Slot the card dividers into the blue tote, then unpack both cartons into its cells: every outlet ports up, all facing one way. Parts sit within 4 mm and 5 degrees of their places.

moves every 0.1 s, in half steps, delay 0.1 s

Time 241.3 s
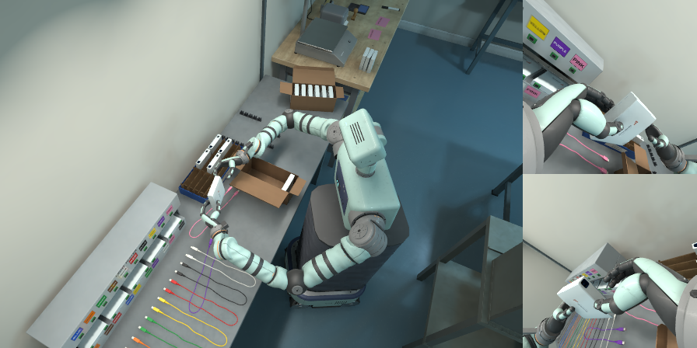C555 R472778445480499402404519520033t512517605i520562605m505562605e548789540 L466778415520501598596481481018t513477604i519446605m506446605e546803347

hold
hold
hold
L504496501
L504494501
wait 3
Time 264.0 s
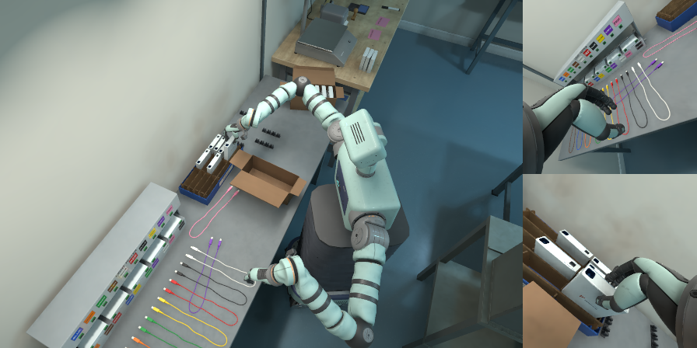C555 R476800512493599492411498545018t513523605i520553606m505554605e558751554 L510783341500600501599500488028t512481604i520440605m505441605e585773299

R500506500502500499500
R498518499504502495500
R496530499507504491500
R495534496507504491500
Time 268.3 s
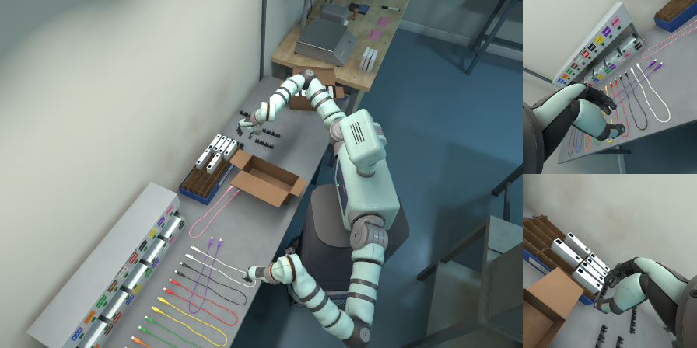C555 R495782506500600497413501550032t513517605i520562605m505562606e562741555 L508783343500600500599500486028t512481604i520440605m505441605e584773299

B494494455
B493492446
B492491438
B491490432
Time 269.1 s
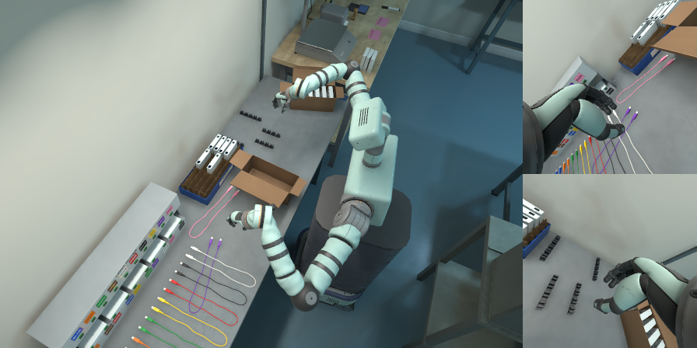C555 R538782553498600497437501578032t513517605i520562605m505562606e615741572 L491783396500600500587500451028t512481604i520440605m505441605e547772325

B490490428
B491491432
B492491438
B493492447
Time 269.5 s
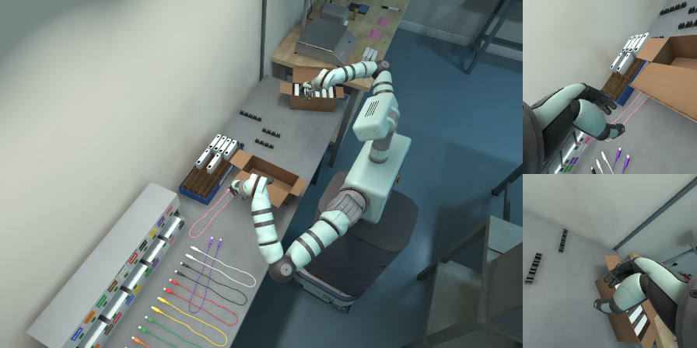C555 R571782571498600498455501589032t513517605i520562605m505562606e650741574 L491782429500600500574500433028t512481604i520440605m505440605e530772348

B494494457
B496496467
L499498496 B497497478
B498498490
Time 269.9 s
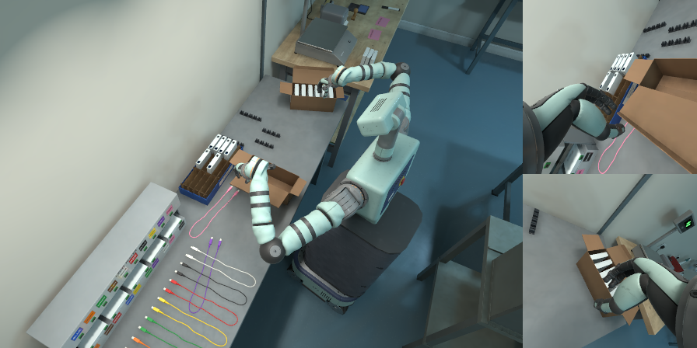C555 R590782578497600498467501594032t513517605i520562605m505562606e672741571 L494782447500600500566500424028t512481604i520440605m505440605e522773364

hold
hold
hold
hold
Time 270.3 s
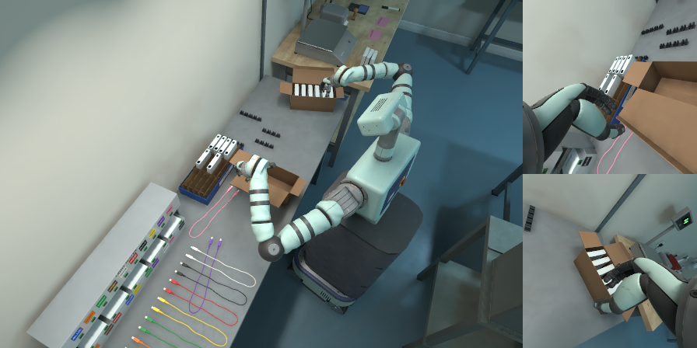C555 R592782579498600498468501595032t513517605i520562605m505562606e675741570 L494783448500600500565500424028t512481604i520440605m505441605e521773366

hold
R499500504500496500500t500502500i500499500m500498500
R494504513502490501500t500503499m500498499
R487512523503480503500t500508499i500496500m500496499
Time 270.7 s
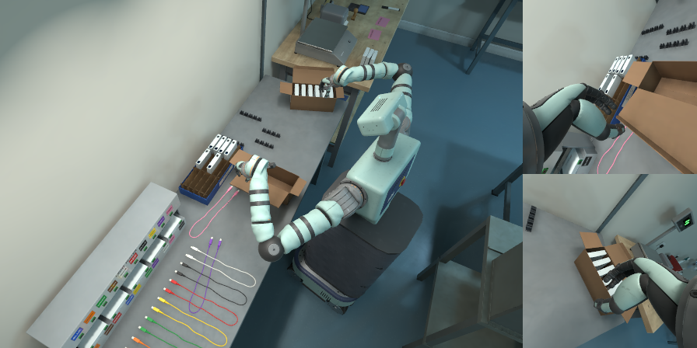C555 R591782579498600498465501594031t513518605i520562605m505561606e675742570 L494783448500600500565500424028t512481604i520440605m505441605e521773366

R481516532503472503500t500501500i500499500m500499500
R475520539503468503500t500505499i500497499m500497499
R473522544503464503500t500497500i500501500m500501500
R473524546503462503500i500500501
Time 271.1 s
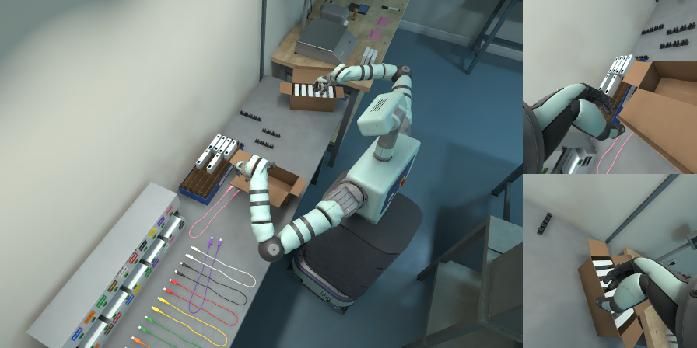C555 R586787587497600500446498584023t513522604i520559605m505558605e675745571 L494783448500600500565500424028t512481604i520440605m505441605e521773366

R471524544503462505500i500501501
R471524544505462505500
R473524544505462505500
R473524546505462505500
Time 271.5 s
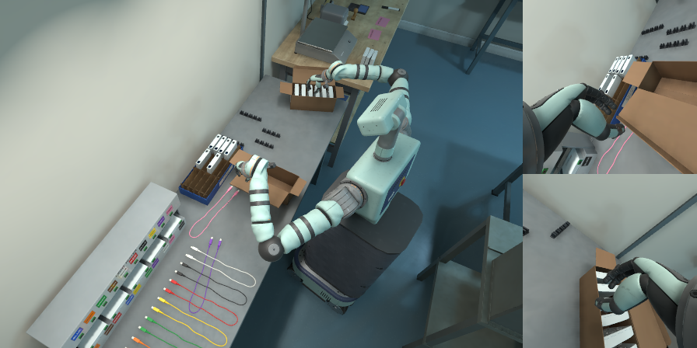C555 R580792596495600500427496568027t513520604i520560606m505559605e674751572 L494783448500600500565500424028t512481604i520440605m505441605e521773366

R471524546505462504500
R471524544503464503500
R471524544503464503500
R471522544505462504500
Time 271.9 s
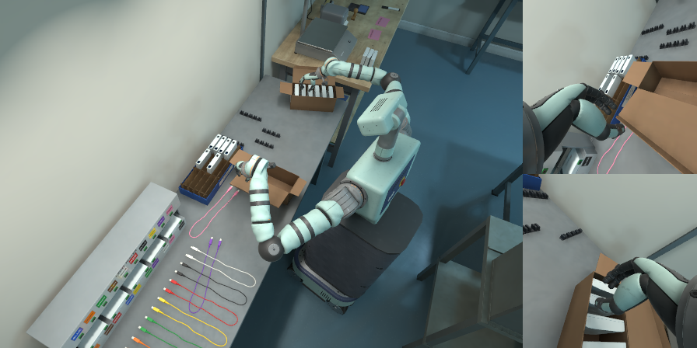C555 R572799608492600500409492542027t513519604i520560606m505559605e668758574 L494783448500600500565500424028t512481604i520440605m505441605e521773366

R471522544505462504500
R474522541505466504500
R478518535505470504500
R485512525503478503500
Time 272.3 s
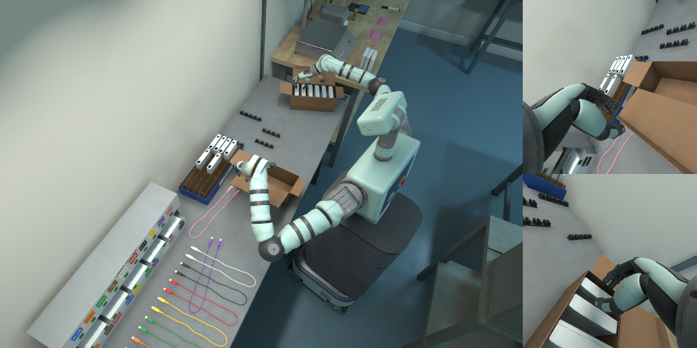C555 R566804617489599500402489516027t513519604i520560606m505559605e655766574 L494783448500600500565500424028t512481604i520440605m505441605e521773366

R492506514504486501500
R498500506
hold
R502496499500500500500
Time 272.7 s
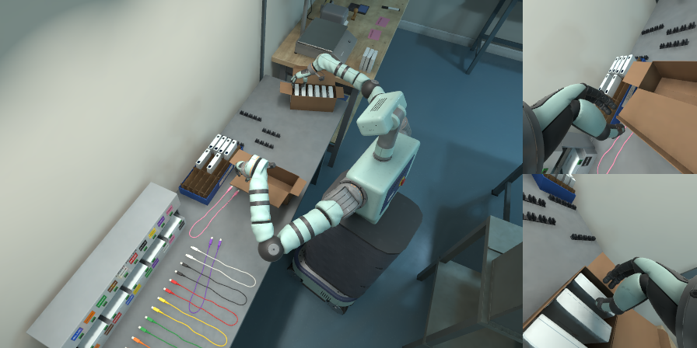C555 R564806620488599501401488506027t513519604i520560606m505559605e647769573 L494783448500600500565500424028t512481604i520440605m505441605e521772365

hold
hold
R502508499
R502518499
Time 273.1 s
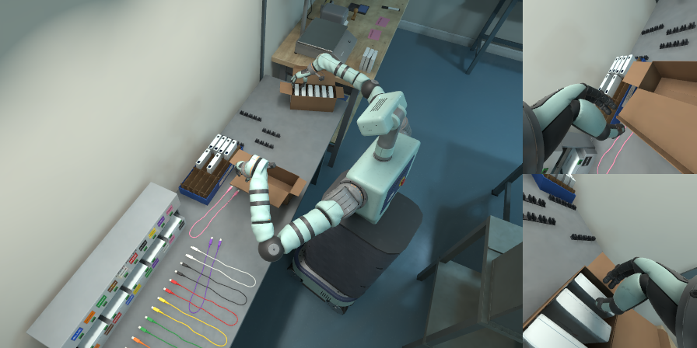C555 R564806620488599500401488506027t513519604i520560606m505559605e647769573 L494783448500600500565500424028t512481604i520440605m505441605e521772366

R505518497
R507516496
R509512496
R509506498t500502501i500496500m500498501
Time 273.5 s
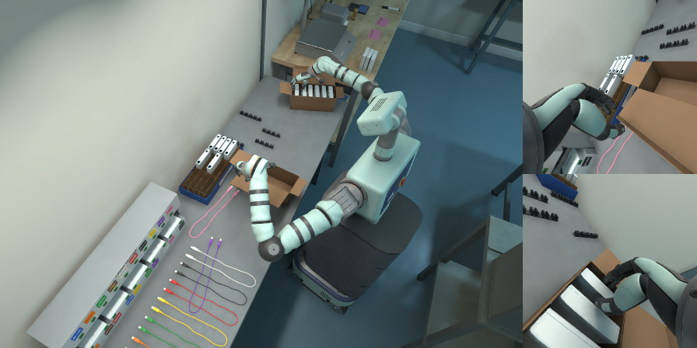C555 R564811620488599501401488506027t513519604i520560606m505559605e647771573 L494783448500600500565500424028t512481604i520440605m505441605e521772366

R511504499t500504501i500494500m500496501
R509504496i500493499m500495500
Rt500506500i500493500m500494500
R504498499t500501500i500499500m500494500
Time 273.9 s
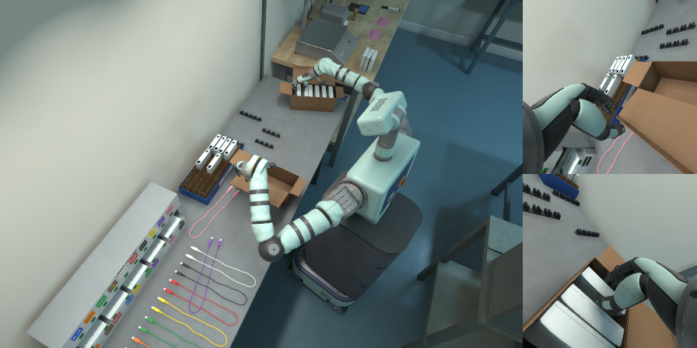C555 R566812620488599501401488506021t513522605i520555606m505555606e649772573 L494783448500600500565500424028t512481604i520440605m505441605e521772366

Rt500503499i500499500m500499500
Rt500509497i499496498m500498498
Rt501515496i499493498m500496497
Rt501518495i499491497m500493497
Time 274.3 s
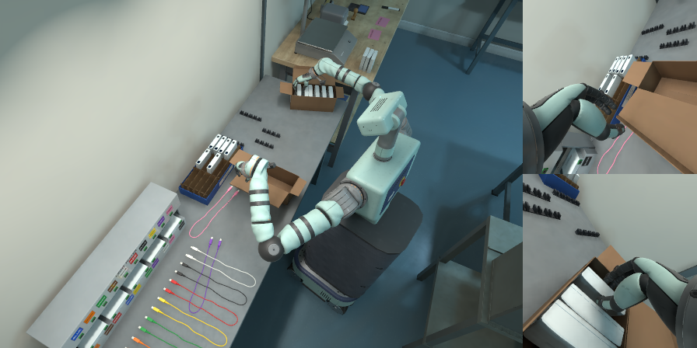C555 R566812620488599501401488506019t513523605i520554606m505554605e649772573 L494783448500600500565500424028t512481604i520440605m505441605e521772366

R501496498 Lt500502500i500498500m500498500
R499492498501500498500 L499498502503498497500
R496490499500500494500t502516495 L496498505507496491500
R492486498500500492500 L491498510510494486500
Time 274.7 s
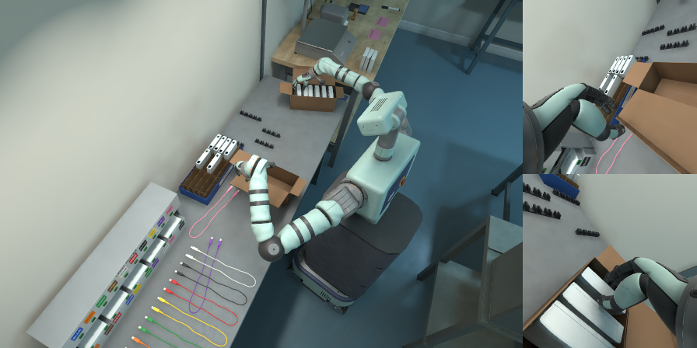C555 R566812620490599501401490506018t512524605i521553605m506554605e649772573 L494783449502600501566499425031t512482604i520439605m505439605e521773366

R490482497501500490500 L486498515514492479500
R490474499499502487500 L483498518518490474500
R492468500499502487500 L482498520520490472500
R495466496 L482500522520488472500e494530523
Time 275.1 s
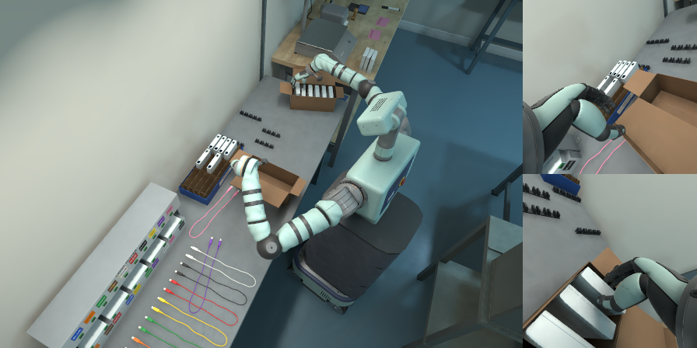C555 R564808620498600500400498507018t512524605i521553605m506554605e643768572 L490783453519597513570496429031t512482604i520438605m505439605e520775368

R501462498 L482500522520488472500
R502444499 L482500522520488472500
R505424497 L482500522521488470500
R503410497 L482500522523488471500
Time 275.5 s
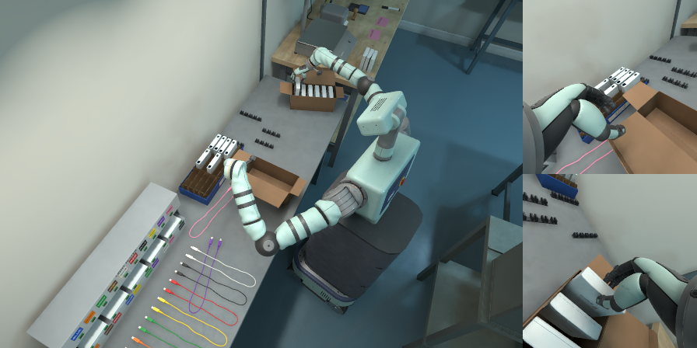C555 R563798620500600500400500507018t512524605i521553605m506554605e640763572 L486783459537588530575491434031t512482604i520438605m505439605e518779373

R501408496 L482502520522488473500
R498416493498500499500 L482502520520488472500
R494432486496502501500 L483502522520488472500e496528528
R481458470489506501500e483474493 L483502522520488472500e498530531
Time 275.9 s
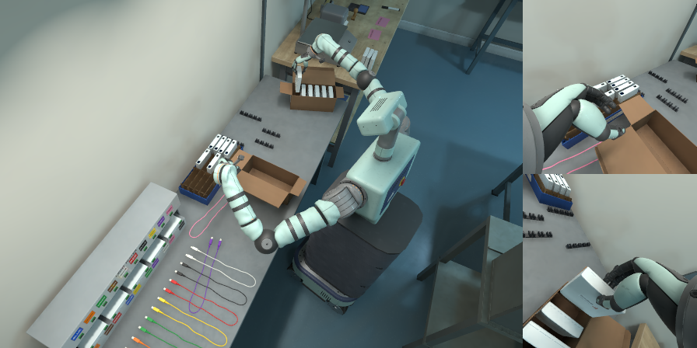C555 R562780619500600499400500507018t512524605i521553605m506554605e637754571 L482783464552572547577484439031t512482604i520438605m505439605e518784377

R469480454481510501500 L483502522520488472500
R455490436475514501500t503516495i498491497 L483500522521488470500
R445498422470516502500 L485502523521488470500
R442500418468518504500 L483502522520488472500
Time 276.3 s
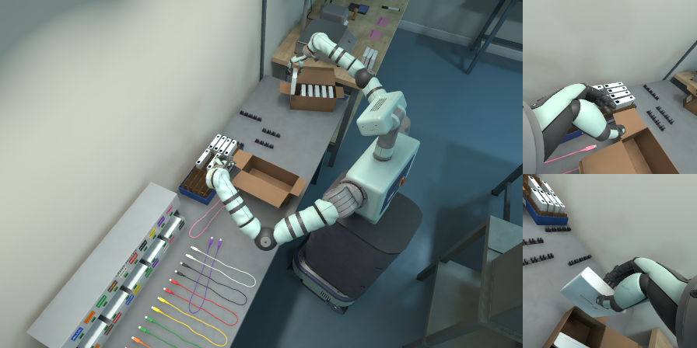C555 R554776608499599484401501516018t513524605i521554605m506554605e634751570 L478784470561550561578476442031t512482604i520438605m505439605e518790382

R442500418468518504500 L483502522520488472500
R443500420468518504500 L485502525520488472500
R443502420468518504500 L487504525521488470500
R443502420468518504500 L487504523521488470500
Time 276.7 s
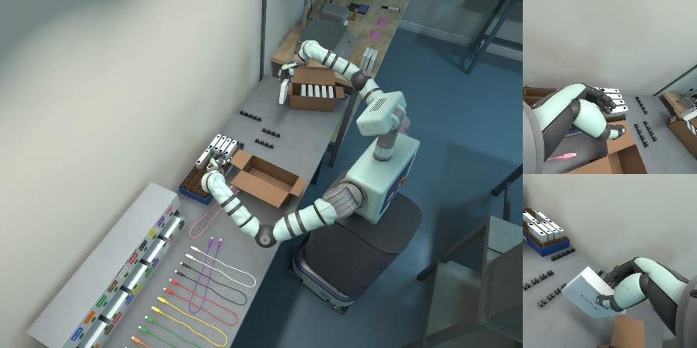C555 R540777589493592462404505529018t513524605i520554605m506554605e631753569 L474784476563526573577467445031t512482604i520438605m505439605e518795388

R442500418468518504500 L485502523520486472500
R444500418468518504500e472506488 L485502523520486472500
R444502418468518504500 L487502523520488472500
R443502420468518504500 L490502522518490474500
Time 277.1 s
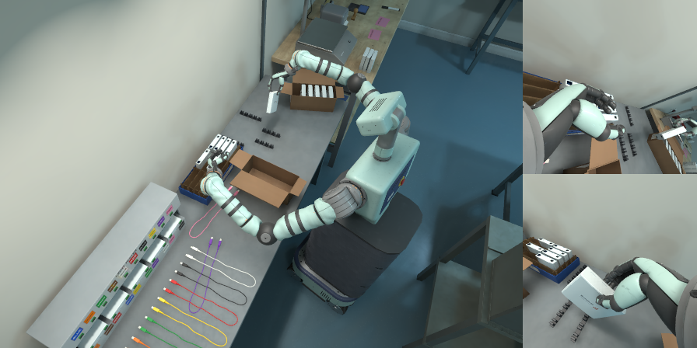C555 R527778571485580442409512540018t513524605i520554605m506554605e626755567 L470785481559501581574459446031t512482604i520438605m505439605e520800393

R443500420468518504500 L490500520515490475500
R445502421468518504500 L494498515511492482500
R444502418468518504500 L497498510509496490500
R444502416470518504500
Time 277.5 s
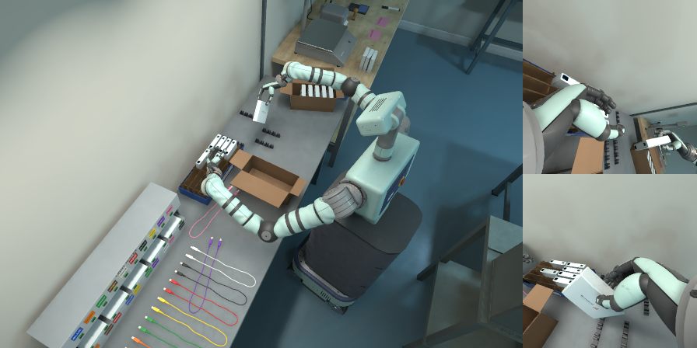C555 R513778553475564427415521548018t513524605i520554605m506554605e619758563 L468785485553483583570453446031t512482604i520438605m505439605e521804397

R444502416470520504500
R444502416468520504500
R444500418468518504500e454506462
R444502418468518504500
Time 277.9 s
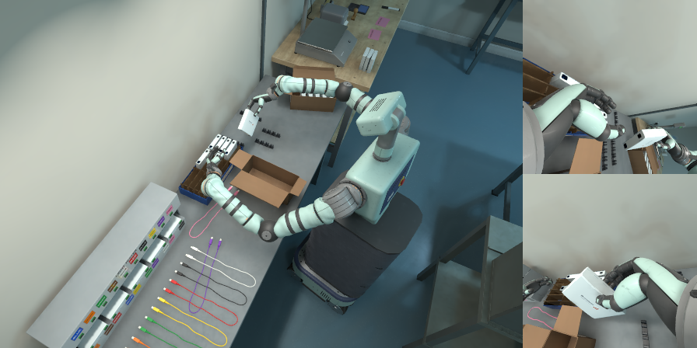C555 R500779534463544419422532553018t513524605i520554605m506554605e611761558 L467785486553481583570453445031t512482604i520438605m505439605e522804398

R446502419468518504500
R452502427472516503500
R457500436477514502500
R471500455481512501500
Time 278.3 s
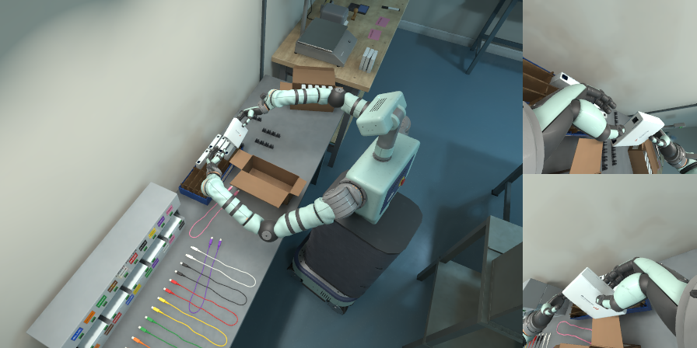C555 R487779517452525416428543554018t513524605i520554605m506554605e601762549 L467785485553481583570453445031t512482604i520438605m505439605e522804398

R485500471489508503500
R496496484495504503500
hold
hold
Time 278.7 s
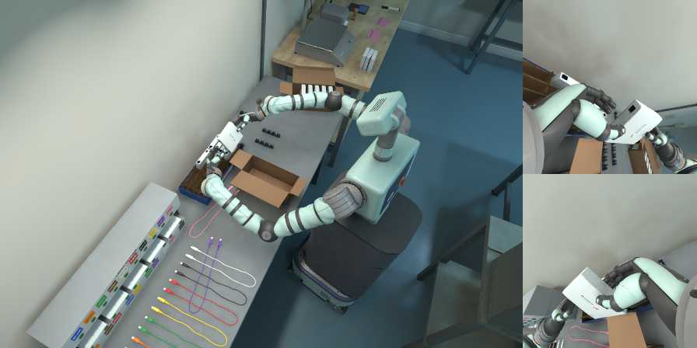C555 R483779511448519417430546554018t513524605i520554605m506554605e597763544 L467785486553482583570453445031t512482604i520438605m505439605e522804398

R504496501
hold
hold
hold
